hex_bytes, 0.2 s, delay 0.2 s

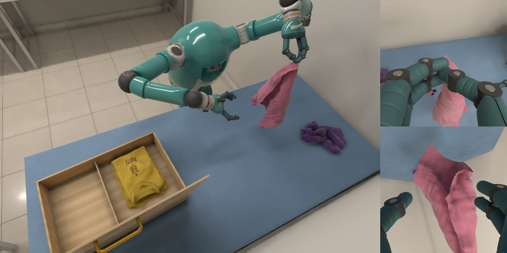R 246 766 652, 83 48 26, -16 -25 95, 82, tips 0 -50 146, 12 50 147, -12 49 147. L 437 520 691, 17 62 -77, -98 1 -21, 0, tips 0 0 141, 12 -2 143, -12 -4 145. Base. Camera 1030, 4 82 57, 100 -5 0

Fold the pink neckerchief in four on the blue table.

7EF82084B8207D083F5B98007A880180081B8008008138018147F280B8967FB785FFD800800800800800800800800800800800800
